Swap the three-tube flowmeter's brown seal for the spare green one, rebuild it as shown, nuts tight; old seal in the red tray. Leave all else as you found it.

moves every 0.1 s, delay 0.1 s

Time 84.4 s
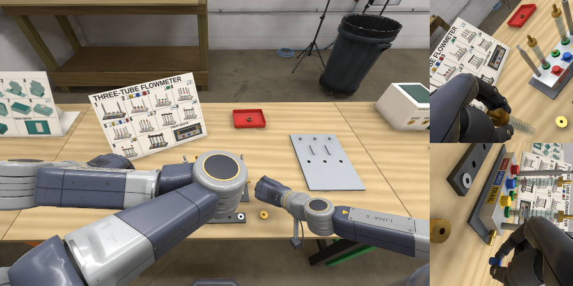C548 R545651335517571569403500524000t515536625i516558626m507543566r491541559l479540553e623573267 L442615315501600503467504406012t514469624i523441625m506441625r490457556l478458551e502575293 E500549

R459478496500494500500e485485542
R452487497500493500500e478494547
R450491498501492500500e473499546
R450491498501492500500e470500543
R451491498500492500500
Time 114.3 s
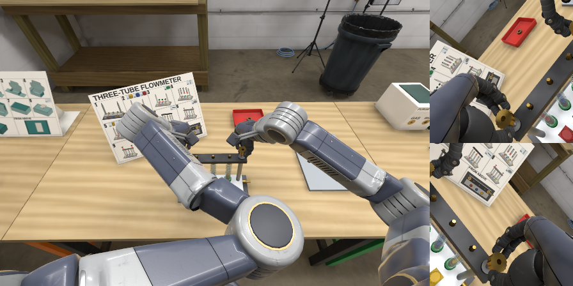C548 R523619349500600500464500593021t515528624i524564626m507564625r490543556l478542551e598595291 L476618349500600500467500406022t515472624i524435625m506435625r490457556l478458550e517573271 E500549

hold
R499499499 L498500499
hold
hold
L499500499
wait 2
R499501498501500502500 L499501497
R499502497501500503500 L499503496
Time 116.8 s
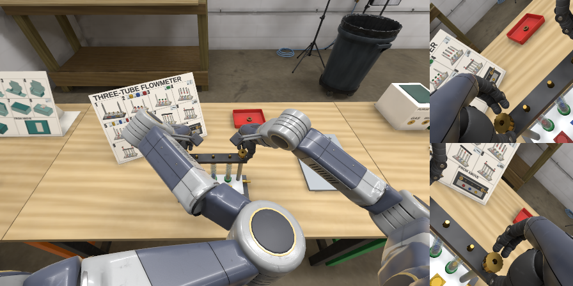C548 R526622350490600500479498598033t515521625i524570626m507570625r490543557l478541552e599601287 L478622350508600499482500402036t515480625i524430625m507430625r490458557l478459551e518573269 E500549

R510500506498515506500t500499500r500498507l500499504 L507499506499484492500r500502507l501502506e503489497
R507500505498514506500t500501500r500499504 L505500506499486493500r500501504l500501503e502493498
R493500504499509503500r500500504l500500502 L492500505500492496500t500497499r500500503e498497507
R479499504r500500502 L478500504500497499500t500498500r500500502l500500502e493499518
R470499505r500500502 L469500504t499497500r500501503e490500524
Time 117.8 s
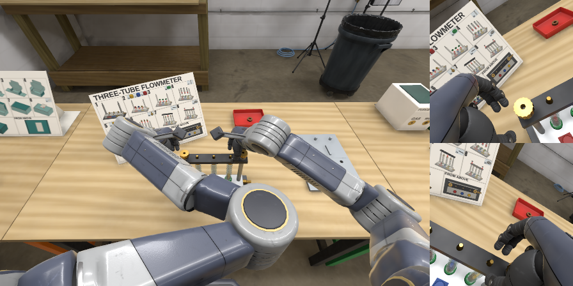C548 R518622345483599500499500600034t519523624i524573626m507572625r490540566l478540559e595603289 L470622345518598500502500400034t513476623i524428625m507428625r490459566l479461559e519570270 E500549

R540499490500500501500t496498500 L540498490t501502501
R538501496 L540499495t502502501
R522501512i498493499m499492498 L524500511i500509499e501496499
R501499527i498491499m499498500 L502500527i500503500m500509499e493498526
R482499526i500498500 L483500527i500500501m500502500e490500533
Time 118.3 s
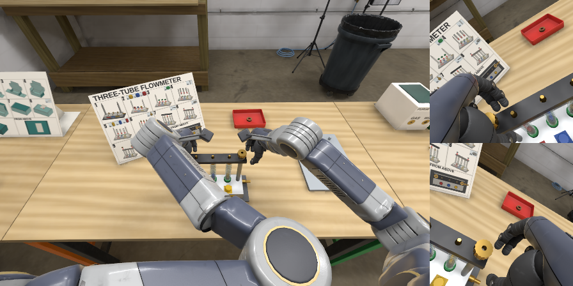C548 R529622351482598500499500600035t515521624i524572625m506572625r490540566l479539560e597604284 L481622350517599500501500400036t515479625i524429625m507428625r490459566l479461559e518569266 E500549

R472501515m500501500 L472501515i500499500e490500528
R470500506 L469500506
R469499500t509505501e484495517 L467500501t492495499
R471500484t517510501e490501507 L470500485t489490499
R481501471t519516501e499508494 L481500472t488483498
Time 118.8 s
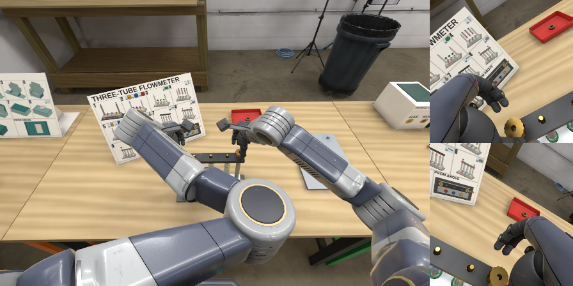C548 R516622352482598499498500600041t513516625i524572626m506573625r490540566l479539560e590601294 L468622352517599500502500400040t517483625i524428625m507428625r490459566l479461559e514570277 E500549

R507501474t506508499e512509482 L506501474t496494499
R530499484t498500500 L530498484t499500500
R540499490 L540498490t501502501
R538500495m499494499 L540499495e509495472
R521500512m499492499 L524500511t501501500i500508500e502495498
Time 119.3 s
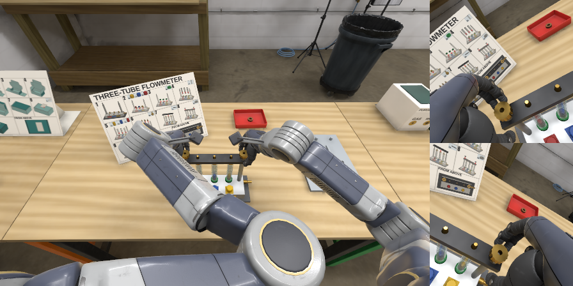C548 R529622344482598500499500600039t516522624i525579626m506574625r490540566l479539560e600605279 L481622344517599500502500400040t514478624i524426625m506421627r490459566l479461559e521569260 E500549

R501500527t499499500i498491499m500498500 L502500527m500509498e494497525
R483500526i499498500 L483500526i499500500m500502499
R473500515m500501500 L473501515i500499500
R470499506i500501500 L469500507
R468499500t508505500e484496518 L467499501t492495500
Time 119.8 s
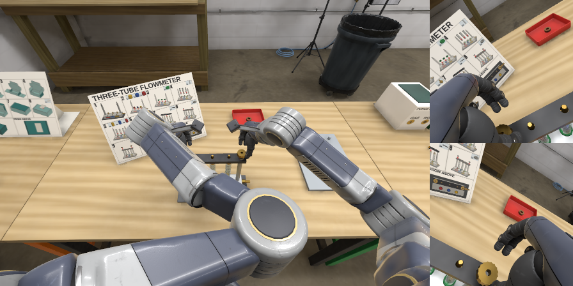C548 R522622354483599499499501600043t502514623i523572626m506572625r490540566l479539560e593602290 L474622354518598499501499400045t527488625i524428625m507428625r490459566l479461559e515569274 E500549

R471500484t516509501e491501508 L470499485t487489500
R481500471t519516501e499507494 L481500472t488483499
R507501474t506508500e511509482 L507501474t497494499
R530499484t499501500e520507474 L530499484t501500500
R540499490t496498500e522505472 L540498490
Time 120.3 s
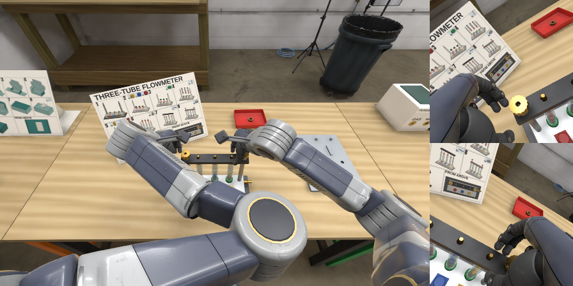C548 R522622344482598500499500600036t518524624i523572625m507578627r490540566l479539560e597604286 L473622344517599500502500400036t513477624i523423626m507428625r490459566l479461559e520570267 E500549

R538500496e519503475 L540499495t502502500
R522501512i498493499m500492498e508497495 L525500511i500509499
R501499527i498491499m500498500e495491517 L502500526i500503500m500509499
R483499526i500498500e487491525 L483500526i500501500m500502500
R473500515m500501500e485494522 L473501516i500499500
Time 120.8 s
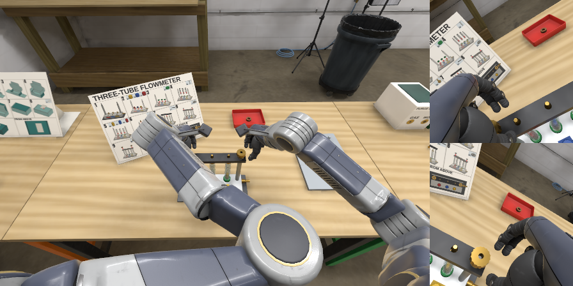C548 R527622353482598499499500600035t515522624i523571625m506572625r490540566l479539560e597602287 L479622353517599500501499400035t515479624i524429626m506429625r490459566l479461559e517569269 E500549

R470500506i500501500e483496519 L469500507m500499500
R468500500t508505500i500501500e483497517 L467499501t492495499
R471500484t517509501 L470500485t489490499
R481500471t520516501 L481500472t488483499e504502490
R506501474t507508500 L506501474t496494499e512496475
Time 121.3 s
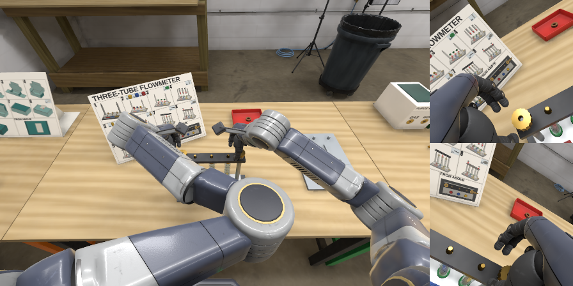C548 R516623348483599499498500600036t517522624i524572625m506573625r490540566l479539560e592602291 L467623347517598500502500400036t515479624i524428625m506428625r490459566l479461559e516570274 E500549

R530499484t499500500 L530499484t499500500
R540499490t496498500 L541498490
R538500496m499494499e519501475 L541498495
R522501511t498499500i498493499m499492499e509494495 L524499511t501501500i500508499
R501499527i498491499m500498500e496490517 L502500527i500502500m501509499
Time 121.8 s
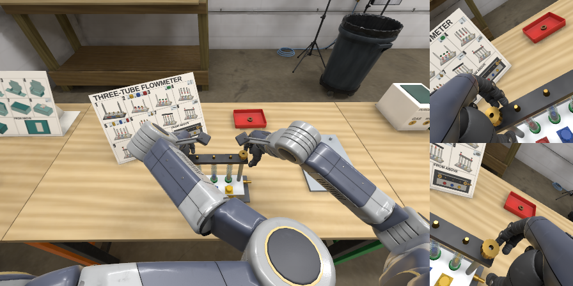C548 R530623346482598500499500600036t515522624i524574626m506572625r490540566l479539560e600604281 L482622346517599500501500400036t514478624i524428625m506426625r490459566l479461559e520568262 E500549

R483499527i500498500e487491525 L483501526m500502500
R472500515m500501500e484495522 L472502515
R469500506e483496520 L469500507m500499500
R468500500t509504501e483497518 L467499501t492495500
R471501483t518508502e489504506 L470499485t487489500
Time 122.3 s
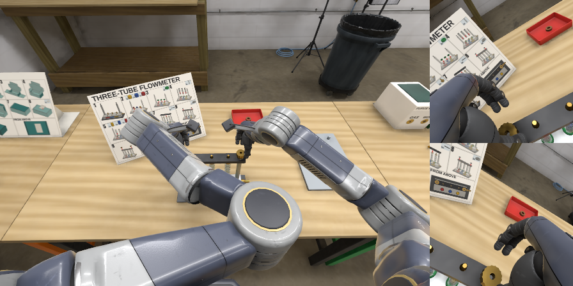C548 R519622355483598499498501600048t499509623i524572626m506572625r490540566l479539560e590600293 L470622354517599499501499400049t524491625i524428626m506428625r490459566l479461559e513569277 E500549

R480501470t522516501e498509493 L480500472t488483499
R506500474t507508499e511509482 L506501474t497494499
R530499485t498501500e521507474 L530499484t501500500
R541499490e523505471 L541498490
R539500495t496498500e519503475 L541499495t501502500
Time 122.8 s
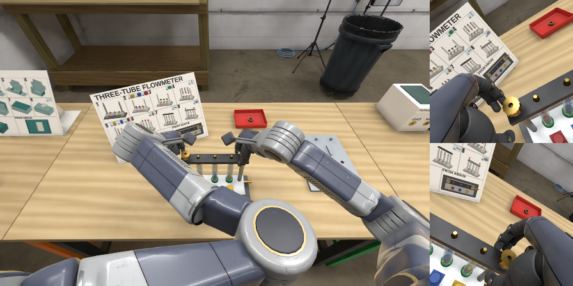C548 R525622344482598500498499600041t517522625i526578626m507579627r490540566l479539560e599604282 L477623344517599501503500400040t515477624i524421626m506423626r490459566l479461559e521568263 E500549

R522501511m499492498e507497495 L525499511i500509499
R501499526i498491499m500498500e495491516 L503499526t500501500i500502500m500509499
R488499521i499498500 L488500521m500502500
R483500505m500501500 L482502504i500499500
R484499493i500501500 L484500492
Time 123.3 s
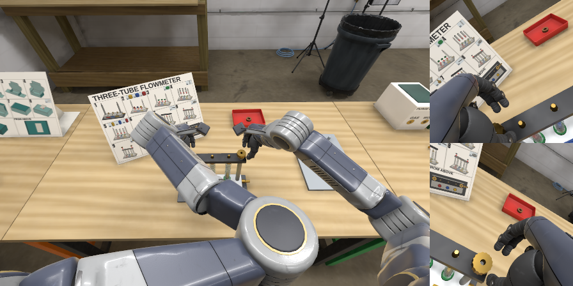C548 R527623351483598499499501600035t513521624i523571626m506572625r490540566l479539560e598602285 L479623351517598499501499400036t517479625i524428626m506428625r490459566l479461559e518568268 E500549

R487498488t502500500 L486498489
R491499491 L491499492
hold
L499500500
hold
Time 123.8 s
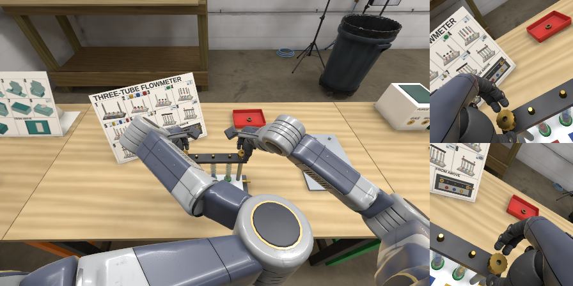C548 R523623349482598500499500600036t515521624i523572625m506572625r490540566l479539560e596603287 L475623349517599500501499400036t515479625i524428625m506428625r490459566l479461559e518569269 E500549

hold
hold
hold
R499499498 L500499498
hold
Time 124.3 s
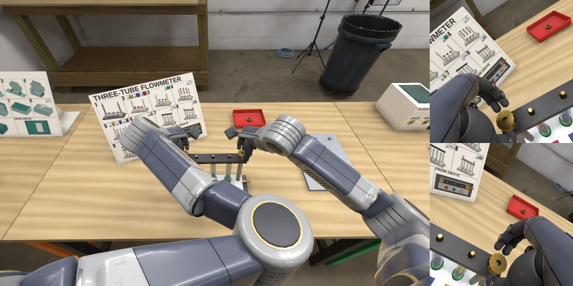C548 R523623349482598500499500600036t515521624i523572625m506572625r490540566l479539560e596603287 L475623349517599500501500400036t515479624i524428625m506428625r490459566l479461559e518569269 E500549

hold
hold
R511499506 L510499506e501496499
R519499512 L518500512e502495497
R505499511 L504500511501500500500
R484500507 L483500507
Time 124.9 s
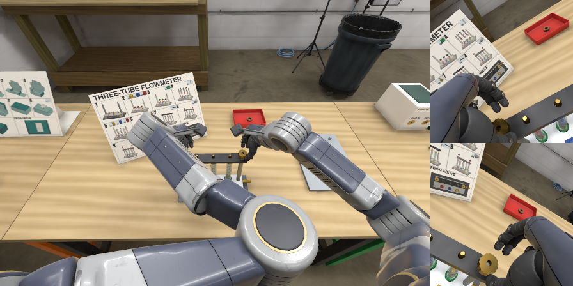C548 R528623353482598500499500600036t515521624i523572625m506572625r490540566l479539560e598602286 L480622352517598500501500400037t515480625i524428625m506428625r490459566l479461559e518568269 E500549

R470500505 L470500505
R466500501e483495520 L465500502t494496499
R470500485t514508501e491500509 L468500487t489491499e496500509
R482500471t516516501e499507495 L480500472t488484499e504499491
R507500473t505507500 L508500473t497494499e511497475
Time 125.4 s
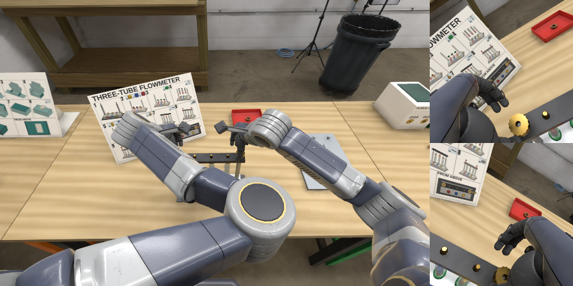C548 R516623350483598499498500600038t515519624i523572625m506573625r490540566l479539560e592602291 L468623349517598501502500400037t515480624i524428625m506428625r490459566l479461559e516568274 E500549

R530498484t499501500 L530498484t501500500
R539499491t497498500 L539498491
R538501496m499492499 L540500495
R522501511i498492499m499492499e508495495 L524500510i500508499
R501499526i499491499m500498500e496489518 L502499527t500501500i500502499m500509498
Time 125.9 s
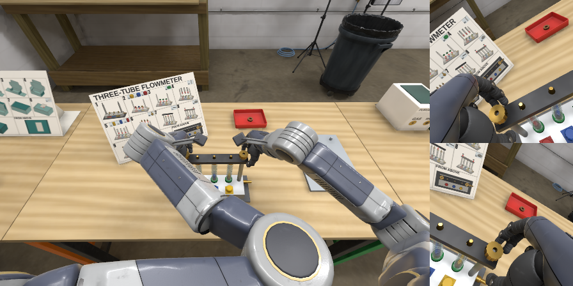C548 R530623344482598500499500600037t515522624i524575626m506572625r490540566l479539560e601604280 L482623344517598501501500400037t515478624i524427626m506424626r490459566l479461559e521567261 E500549

R483499526i500498500e488490525 L483500527m500502499
R472501516m500501500e484494523 L472502515i500499500
R469500507i500501500m500501500e483496520 L469501506m500499500
R469499499t508505500 L467499500
R472500483t516509501 L470500485t486491499e496502508
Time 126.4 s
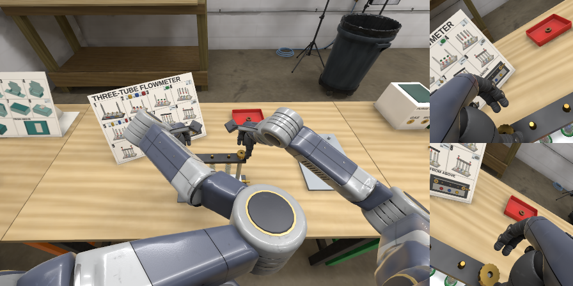C548 R521623354483599499498501600045t501511623i524572625m506572625r490540566l479539560e591600293 L473623354518598500501500400046t528489625i524428625m506428625r490459566l479461559e514568276 E500549

R482501471t518516500 L480500472t488485499e504500491
R506501474t505507500 L506501474t496494499e511496476
R529499484t499501500 L530499484t500499500e513495468
R540499491t496498500 L541498490t501501500
R539500496t497498500 L540499495
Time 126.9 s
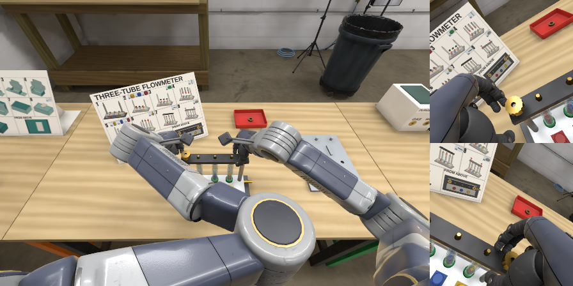C548 R524622344482598500498499600039t517523624i524573626m507581627r490540566l479539560e600604282 L475623344517598501502501400039t514477624i523420626m506427625r490459566l479461559e521567263 E500549

R523500511m499491498e509495495 L524499510t501501500i500509499
R501499526i498491499m500498499e496488517 L503499526i500503500m501509499
R483500526i500498500 L483500527i500500501m500502500
R473501515m500501500 L472502516i500499500
R470500507i500501500 L469500507
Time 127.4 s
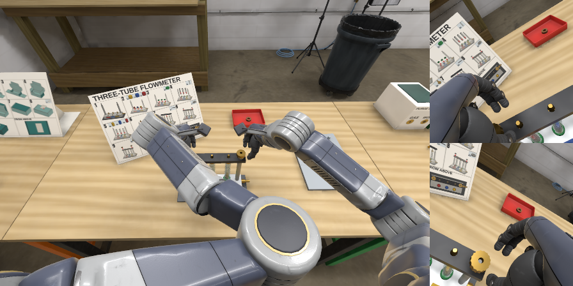C548 R526623353483598499499501600037t512520624i524571625m506572625r490540566l479539560e596601288 L478623353518598500501500400038t518481624i524428626m506428625r490459566l479461559e517567272 E500549

R469499500t508504500 L467499500t492496500e490501522
R472500484t516509501 L470500484t486492500e496501508
R481500471t518516501 L478500471t484486499e504501491
R505500474t505508500 L505501475t494492499e511498476
R530499484t499501500 L530498485t500499499
